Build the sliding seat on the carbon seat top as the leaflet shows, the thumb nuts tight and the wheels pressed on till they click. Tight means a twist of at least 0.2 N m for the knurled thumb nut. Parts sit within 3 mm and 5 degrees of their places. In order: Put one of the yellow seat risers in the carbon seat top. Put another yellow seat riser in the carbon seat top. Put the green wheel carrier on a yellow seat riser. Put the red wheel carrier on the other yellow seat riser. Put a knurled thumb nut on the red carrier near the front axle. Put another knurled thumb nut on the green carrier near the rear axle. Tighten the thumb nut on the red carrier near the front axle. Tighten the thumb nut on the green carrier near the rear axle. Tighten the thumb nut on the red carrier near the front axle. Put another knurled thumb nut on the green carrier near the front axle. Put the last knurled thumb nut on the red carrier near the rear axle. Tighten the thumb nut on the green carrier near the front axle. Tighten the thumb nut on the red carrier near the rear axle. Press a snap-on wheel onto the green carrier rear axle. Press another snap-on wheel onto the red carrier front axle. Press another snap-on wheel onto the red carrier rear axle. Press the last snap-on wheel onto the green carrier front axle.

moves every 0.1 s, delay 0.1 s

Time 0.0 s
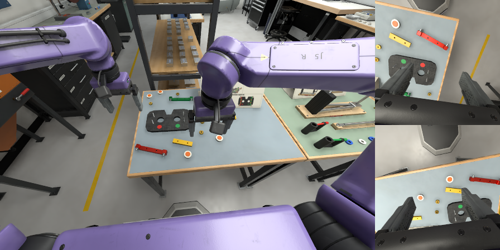C553 R511586301500600500400500492094e592527277 L440585326500600500400500492094e393521256 E495553

hold
R500497500 L500497500
R500490500e500491500 L500490500e500491500
R500481500e500482500 L500481500e500482500
R500473500e500474499 L500472500e501474499
R500470499e500472499 L500469499e501472499
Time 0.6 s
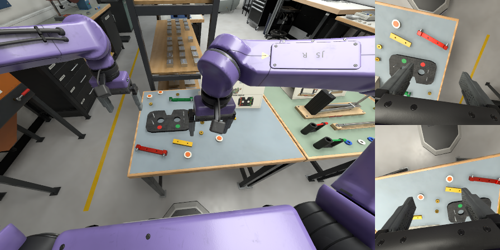C553 R511585301500600500400500492094e592527277 L439584326500600500400500492094e393521256 E495553

R500470499e500472499 L500470499e501472499
R500473500e500473500 L500474500e500473500
R500480500e500476502 L500481500e499476502
hold
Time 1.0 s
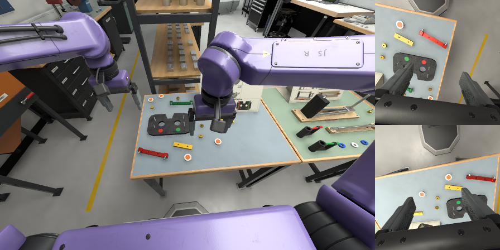C553 R511585301500600500400500492094e592526277 L439583326500600500400500492094e394521256 E495553

hold
hold
hold
B500500498
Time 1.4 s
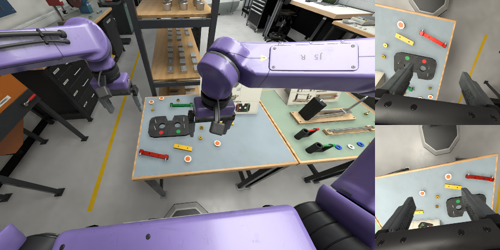C553 R511586301500600500400500492094e592527277 L439585326500600500400500492094e393521256 E495553

B500500490
B500500476
L502499501 B500500461
B500500448
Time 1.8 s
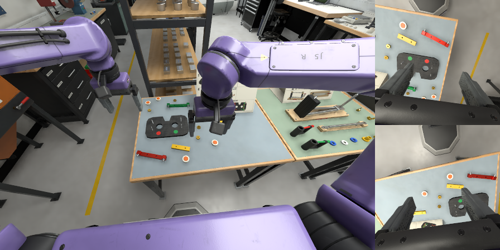C553 R512586301500600500400500492094e592527277 L440585326500600500400500492094e394521256 E495553

R503500500 B500500438
L502500500 B500500430
B500500426
L501500499 B500500424
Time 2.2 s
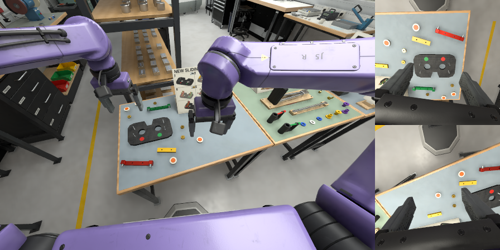C553 R512586301500600500400500492094e590527279 L440585326500600500400500492094e392521253 E495553

B500500425
B500500429
R501500500 B500500436
R500500500 B500500445
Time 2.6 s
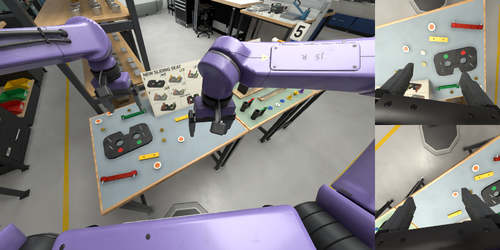C553 R512586301500600500400500492094e590527279 L440585326500600500400500492094e393521254 E495553

B500500456
L498500499 B500500470
B500500485
R497500500 L497500499 B504500496
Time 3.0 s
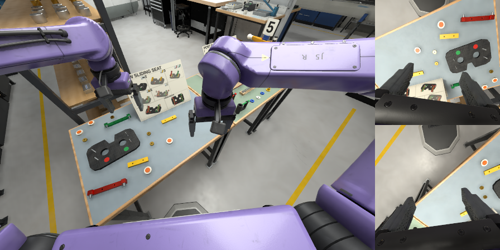C553 R512586301500600500400500492094e591527277 L440585326500600500400500492094e393521256 E495553

B514500500
B527500501
R500501505 B540500501
B551500501
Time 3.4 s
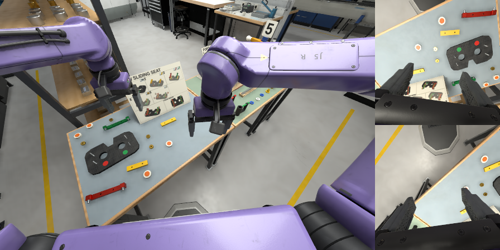C553 R511586302500600501400500492094e592527277 L440584326500600501400500492094e394522256 E495553

B559500500
B563500500
B563500500
B560500500
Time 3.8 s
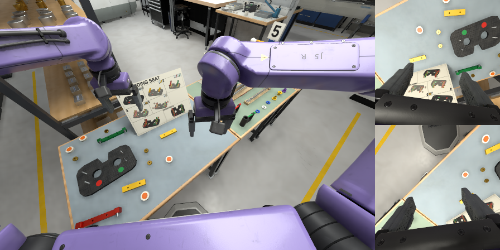C554 R512586301500600500400500492094e592527276 L440585326500600500400500492094e393521256 E495553

B554500500
B545500500
B534500500
B520500500
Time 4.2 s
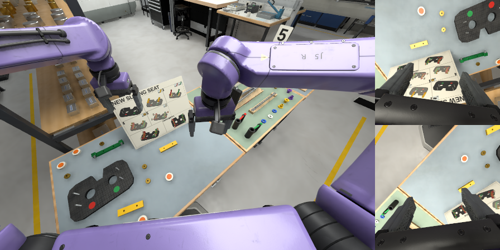C554 R512586301500600500400500492094e592527274 L440585326500600500400500492094e394521253 E495553

B507500502
B500500508
B499500518
B499500530
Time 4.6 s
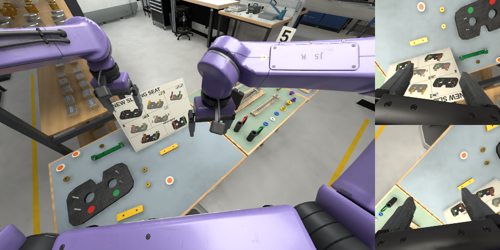C553 R511586302500600500400500492094e592527277 L440584326500600500400500492094e393521257 E495553

R498501503 L498501503 B500500540
L497501503 B500500550
B500500558
L498499497 B500500565
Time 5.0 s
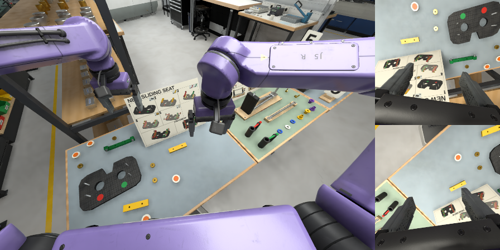C554 R511586301500600500400500492094e593527274 L439585326500600500400500492094e394521258 E495553

R499499497 B500500571
B500500576
B500500580
B500500581
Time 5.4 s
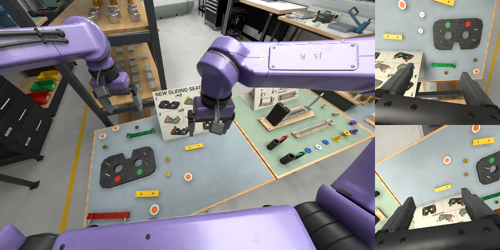C553 R511586301500600500400500492094e591527277 L439584326500600500400500492094e393521256 E495553

B500500581
B500500580
B500500577
B500500573
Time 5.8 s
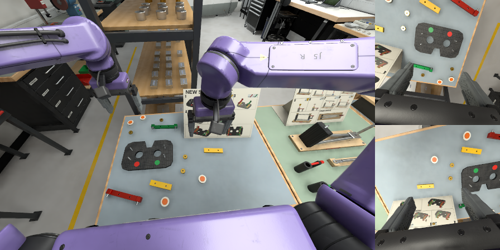C553 R511586301500600500400500492094e593527274 L439585326500600500400500492094e395521259 E495553

B500500567
B500500560
L501500500 B500500551
L501500500 B500500542
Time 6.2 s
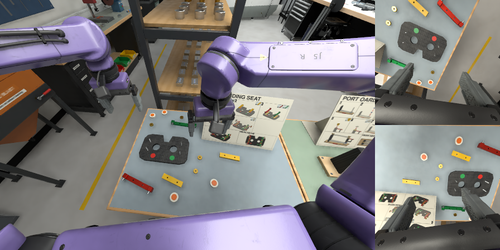C553 R511586301500600500400500492094e593527275 L439585326500600500400500492094e394521258 E495553

B500500532
B500500522
R502500500 L502500501 B500500511
hold
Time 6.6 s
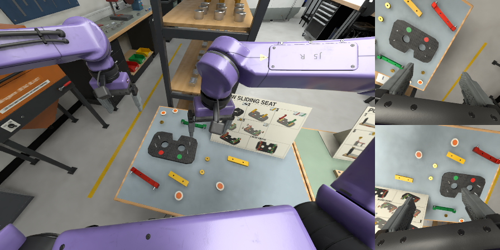C553 R511586301500600500400500492094e592527277 L439585326500600500400500492094e394521257 E495553

hold
hold
hold
hold
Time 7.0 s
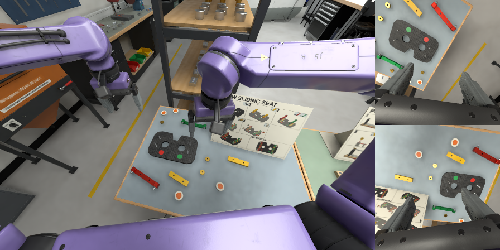C553 R511586301500600500400500492094e591527277 L439585326500600500400500492094e393521256 E495553

hold
E511504
E532512
E553520
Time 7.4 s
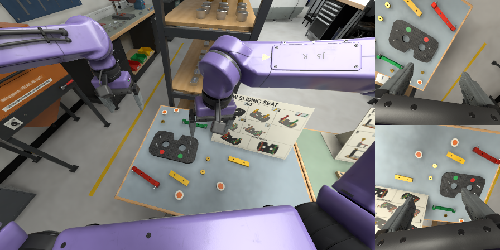C554 R513586301500600500400500494094e593527275 L442584327500600500400500494094e394521258 E496553

E558521
E543516
hold
hold
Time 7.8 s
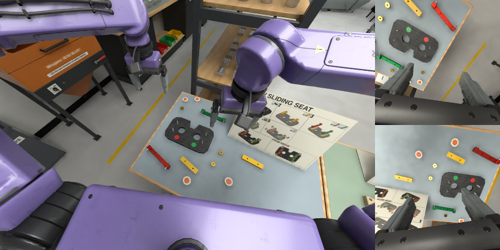C558 R529584297500600500401500515094e601525254 L464583337500600500401500515094e403519280 E508558

hold
hold
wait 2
R506507499500506500460 L504507495500507500460
R513516499500514500460 L508516488500515500460
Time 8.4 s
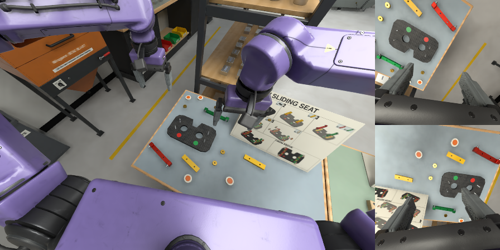C559 R530584296500600500401500517094e601525253 L466582338500600500401500517094e404519282 E509558

R524529498500525500460 L515530479500528500467
R533539498500535500500 L521541471500538500500e492517514
R542548497500543500500 L525550465500547500500e494522520
R546554496500548500500 L528555461500552500500e498524524
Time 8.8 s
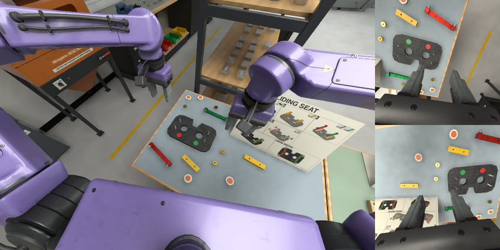C559 R538594296500600500411500545052e607528250 L471593331500600500412500547052e403522284 E509558

R548557496500550500500 L529558459500555500500e504525527
R548559495500551500500 L530559457500556499500e510526529
R549559495500552499500 L530559457500556499500e515528531
R549559495500552499500 L530559457500556499500e522529532
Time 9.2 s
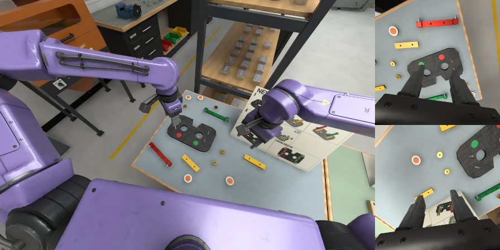C559 R556615294499600500457500590052e619542242 L482614316500600500464500593052e405532295 E509558

R549559496500552499500 L530559457500556500500e528532534
R549559496500552499500 L530559457499556500500
R548559496500552499500 L530559458499556499500
R547558496500550499500 L528559459499554499500e541540528
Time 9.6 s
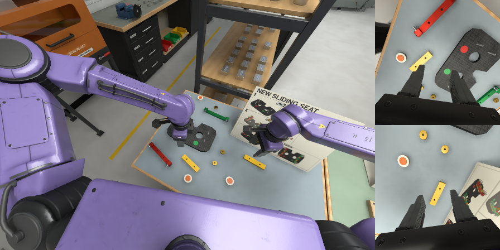C559 R570632293499600500507501600052e625553235 L490632303499600500520500598052e413540304 E509558

R539556496500541499500 L524556465500546499500e539541523
R530552497501531499500 L518553473500535499500e533541518
R518549498501519499500 L511550484500522499500
R510544500501510499500 L506547491500512499500
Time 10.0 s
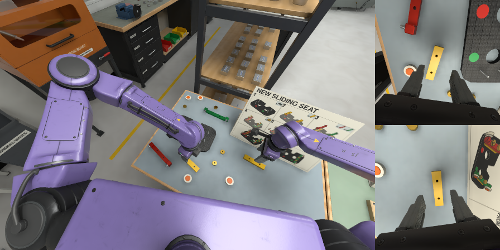C559 R582653291499600500553500585052e628565229 L498652291500600500567501574052e428556313 E509558

R504536500500504499500 L502539497
R501526500 L500528499
R500515500 L499516500
hold
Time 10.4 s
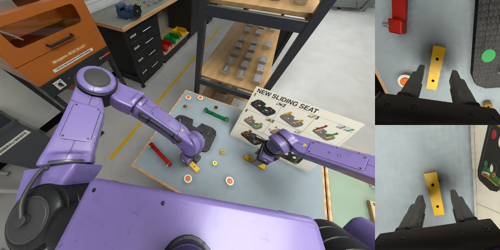C559 R583663291500600499556500583052e627565234 L499663290500600499570500571052e432563314 E509558

hold
hold
L500500501
hold
R501503498 L500503499
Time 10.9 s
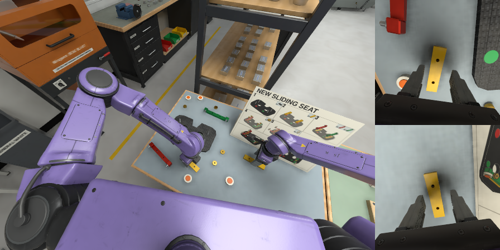C559 R583664291500600500556500583052e627565235 L499664290500600500570500571052e432563314 E509558

R501508495 L500508496e505508500
R501513493 L500513494e505512501
R500515495 L500515496e505512501
R500513498 L500513498501501500500e504511501
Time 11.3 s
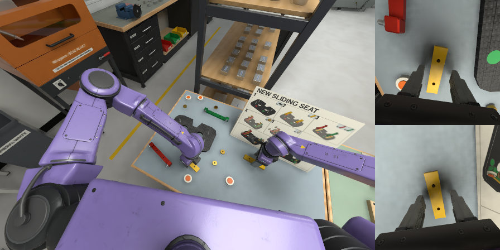C559 R584665290500600500556500583052e627565234 L499665290500600500570500571052e433564314 E509558

Le502505501
hold
L500501499500500500500
hold
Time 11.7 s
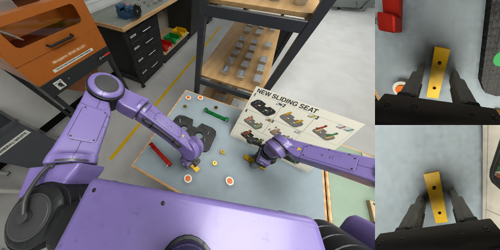C559 R584669290500600500556500583052e627566236 L499669289500600500571500571052e434567315 E509558

hold
R500500500500501501460 L500500500500500500460
R500500500500501501460 L500500500500500500460
R500500500500500500460 L500500500500500500462
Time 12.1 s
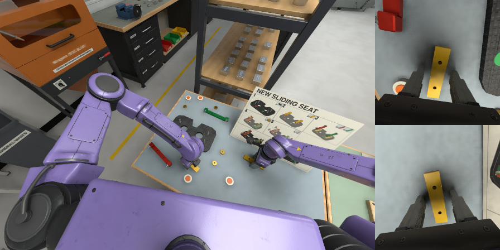C559 R584670290500600500556500583041e627566236 L499670289500600500571500571038e434568315 E509558

hold
R500498500 L500498500
R500490500e502504490 L500491500
R500479500e503504483 L500481500
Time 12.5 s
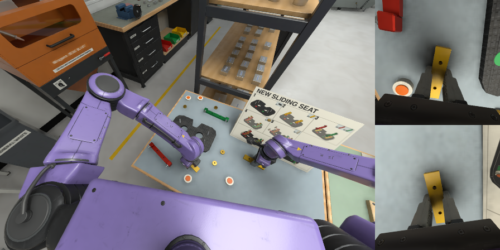C559 R584669290500600500556500583025e627566236 L499669289500600500571500571025e434568315 E509558

R500462500e504502474 L500466500
R496449502500503500500 L499454503500501500500
R481450510500513500500 L495451515500509500500
R463460521500525500500 L490457530500519501500e467480493
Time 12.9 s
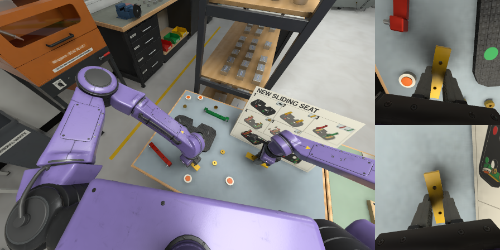C559 R584659290500600500556500583025e628566229 L499660289500600501571499571025e431561314 E509558

R447476531499536500500 L484471548500529501500e462495493
R436489538500542500500 L480486562499537501500e460511495
R431497540500545501500 L478496568499541500500
R429499540501546501500 L477500569500542500500
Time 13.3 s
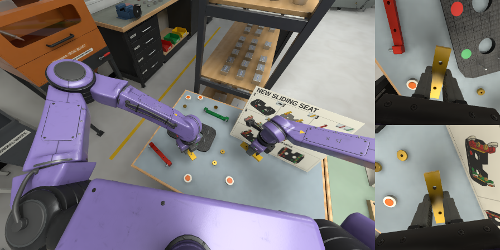C559 R570648299501600500581499558025e623557245 L495648302500600500588500548025e420557312 E509558

R429500539501547502500 L477500569501543500500
R429500539501547501500 L478499569501543500500e480520496
R429500539501547501500 L478500569501543500500
R430501539501546501500 L478501567500541499500
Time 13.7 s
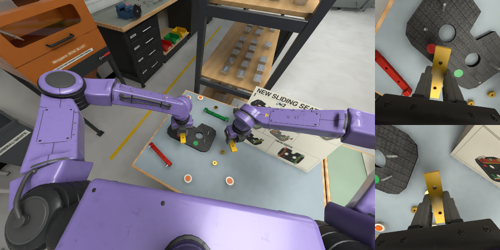C559 R548648312501600500600499509025e609557269 L488648325500600500600500501025e411563311 E509558

R438505535501541501500 L481507558501536499500
R449511528501534501500 L485512545501529500500
R467515517501522501500 L491516527501518500500
R483516509501512501500 L497515513501509500500
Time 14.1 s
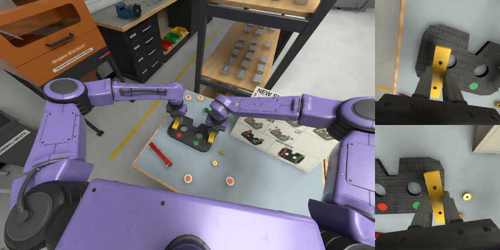C559 R527649324501600499593499462025e593561283 L482650345500600499592499460025e410569310 E509558

R494512503 L500510504
L501505501
hold
hold
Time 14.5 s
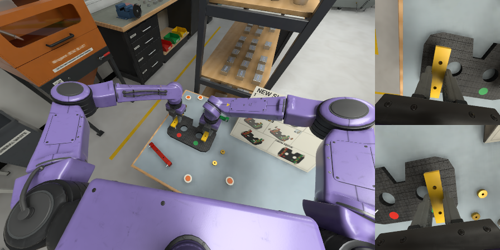C559 R522654326500600500588500453025e588565286 L481654349500600500588500453025e411572311 E509558

hold
R501503497 L501502496
R501505493 L501504493500501501500
R501506493 L501506493
R501506496e500501500 L500506495e499506500
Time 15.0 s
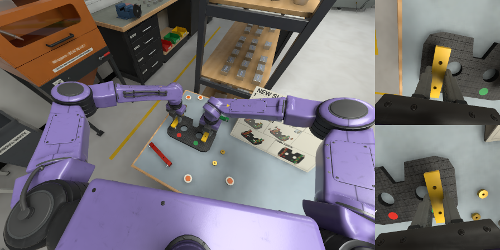C559 R523655325500600500588500453025e588565286 L481655348500600500588500453025e411572311 E509558

R500507499e499505501 L500507498500500500500
R500507500 L499507500
hold
R500503500 L500502500
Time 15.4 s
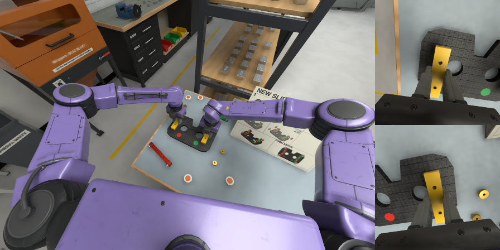C559 R523657324500600500588500453025e589566286 L481657347500600500588500452025e411573311 E509558

hold
hold
hold
R500509500 L500509500
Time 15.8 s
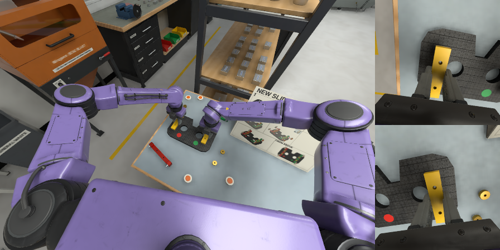C559 R523658324500600500588500453025e588567286 L481657347500600500588500452025e411574311 E509558

R500517500 L500517500
R500522499 L500523500
R500520500 L500521500
R500514500 L500514500
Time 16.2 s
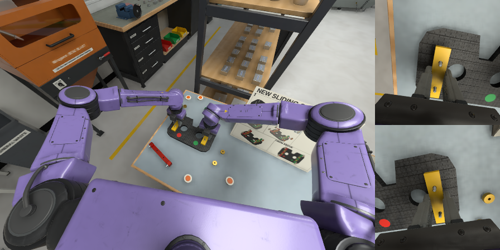C559 R523663324500600500588500453025e588569287 L481663347500600500588500452025e412576311 E509558

hold
hold
hold
hold
R500500500500501499525 L500500500500500500525
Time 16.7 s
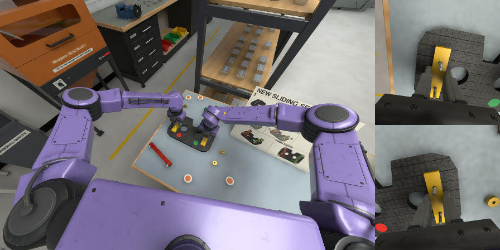C559 R523665324500600500588500453025e587571287 L481665347500600500588500452025e413577311 E509558

hold
hold
R500500500500500500500
R500495499 L500495500
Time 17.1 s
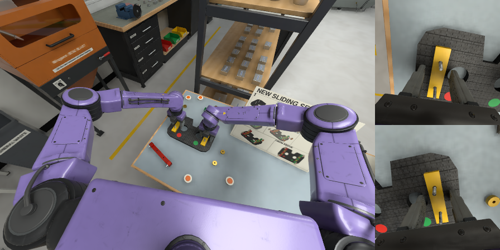C559 R523665324501600500588499452050e587571287 L481665347500600500588500452050e413577311 E509558

R500487499 L500486500
R501475500 L500471498500499500500e492486498
R501461501500501500500e506490497 L498455495500496500500e488479496
R505457510500511500500e507478495 L492453483500486500500e479475491
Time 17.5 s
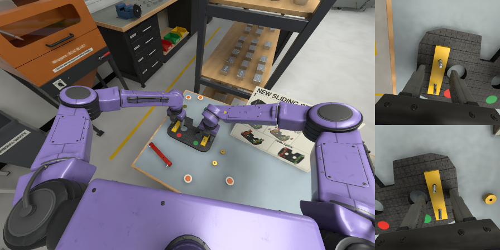C559 R523662324501600500588499452050e588569287 L481661347500600500588500452050e412575311 E509558

R511462525500527500500 L482464463500470500500e467474485
R519475540500543500500 L472481444500456500500e460476479
R522487550500554500500 L467492433499447500500e458480475
R525495555500559500500 L466498430499444500500e457486472
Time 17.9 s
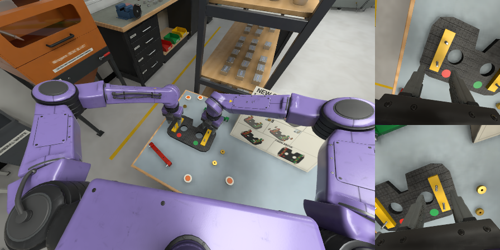C559 R526650331501600500574500433050e589564286 L476649338500600501597500478050e402567307 E509558

R526499557500561500500 L466500428499443500500e458491469
R527499557501562500500 L467503431499445500500e463496469
R526500556501562500500 L470507436499450500500e466502470
R524503553501557500500 L477516449498460500500e476509478
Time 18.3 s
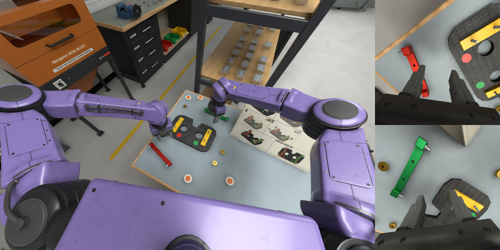C559 R535648349500600499514499401050e585568288 L465648315500600501592499540050e388563297 E509558

R521511546501550500500 L485528467498474500500
R516522535501537500500 L492534483
R510531522501523500500 L497530494499495501500
R505533510 L499521498
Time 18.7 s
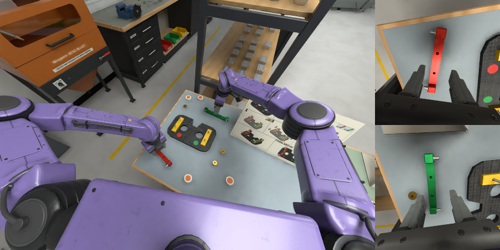C559 R542651365500600499456499410050e576574292 L459656302500600500572500570050e382567293 E509558

R502527503
R500518500 L500504498
hold
hold
